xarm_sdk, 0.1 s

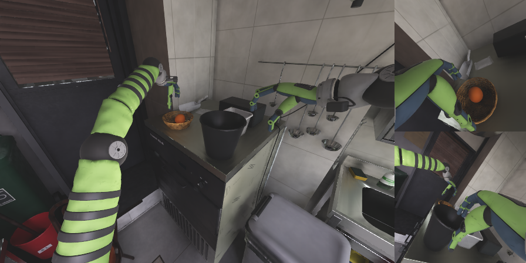R 480 -207 255, 43 32 -84, 67 51 54, 72, tips 15 -4 144, 23 83 144, 7 84 144. L 832 147 193, 26 -3 -97, -94 21 -26, 114, tips 15 23 143, 23 -105 144, 6 -106 144. Camera 61 -1 443, 86 1 -50, 2 -100 0
right.set_servo_cartesian([480.2, -207.2, 255.1, 147.6, 0.2, 127.3])
right.set_gripper_position(518)
right.move_thumb(15.0, -3.6, 144.2)
right.move_index(23.2, 83.1, 144.0)
right.move_middle(6.7, 83.7, 143.7)
left.set_servo_cartesian([831.9, 146.9, 192.9, -165.1, 1.5, -102.0])
left.set_gripper_position(818)
left.move_thumb(14.7, 23.1, 142.6)
left.move_index(23.1, -105.3, 144.0)
left.move_middle(6.4, -106.0, 143.6)

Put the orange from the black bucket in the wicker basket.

right.set_servo_cartesian([468.8, -212.9, 262.6, 147.8, 0.1, 127.3])
right.set_gripper_position(512)
right.move_thumb(14.9, -2.9, 144.2)
right.move_index(23.2, 83.5, 144.0)
right.move_middle(6.6, 84.2, 143.7)
left.set_servo_cartesian([831.3, 146.4, 194.0, -165.2, 1.5, -102.0])
left.set_gripper_position(816)
left.move_thumb(14.8, 23.2, 142.9)
left.move_index(23.0, -105.5, 144.0)
left.move_middle(5.6, -105.9, 144.3)
